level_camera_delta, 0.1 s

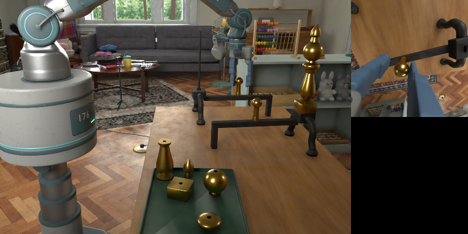R 238 300 1241, 0 100 0, -89 0 46, 46. Base. Camera 439, 0 34 94, 100 0 0

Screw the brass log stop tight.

R500500500500501500460 B500500500
